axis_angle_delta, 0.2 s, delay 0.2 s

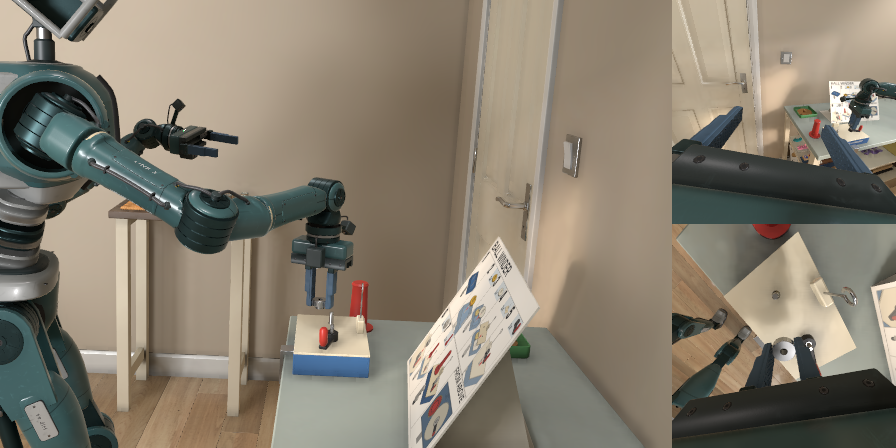R 530 -216 910, 0 0 -100, 78 -62 0, 29. L 421 307 1146, 83 -55 -7, -55 -81 -17, 110. Base. Camera 118 -1557 1363, 30 93 -21, 95 -30 5

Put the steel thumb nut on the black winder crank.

right position: -0.7 -4.2 0.3; rotation: 0.02 0.09 1.00 1.6; gripper: 1.6
left position: 0.0 0.0 0.0
